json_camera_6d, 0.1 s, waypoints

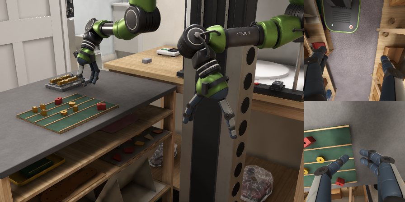R -284 -87 1495, 1 92 38, 60 -31 74, 26, tips 0 -22 146, 12 21 146, -12 21 147. L 161 67 931, -1 93 36, 73 25 -63, 126, tips 0 75 145, 12 -74 147, -12 -74 147. Base. Camera 533, 0 -93 -36
{"right": {"position": [-0.284, -0.087, 1.495], "rotation": [-0.802, -0.222, 0.554, 0.597, -0.311, 0.739], "gripper": 0.026, "thumb": [0.000, -0.022, 0.146], "index": [0.012, 0.021, 0.146], "middle": [-0.012, 0.021, 0.147]}, "left": {"position": [0.161, 0.067, 0.931], "rotation": [0.680, -0.258, 0.686, 0.733, 0.246, -0.634], "gripper": 0.126, "thumb": [0.000, 0.075, 0.145], "index": [0.012, -0.074, 0.147], "middle": [-0.012, -0.074, 0.147]}, "base": [0.000, 0.000, 0.000]}

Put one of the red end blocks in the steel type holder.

{"right": {"position": [-0.224, -0.044, 1.383], "rotation": [-0.997, 0.023, -0.072, -0.076, -0.360, 0.930], "gripper": 0.026, "thumb": [0.000, -0.022, 0.145], "index": [0.012, 0.020, 0.146], "middle": [-0.012, 0.020, 0.147]}, "left": {"position": [0.161, 0.067, 0.930], "rotation": [0.676, -0.260, 0.689, 0.737, 0.246, -0.630], "gripper": 0.126, "thumb": [0.000, 0.075, 0.145], "index": [0.012, -0.074, 0.147], "middle": [-0.012, -0.074, 0.147]}, "base": [-0.001, 0.000, 0.001]}
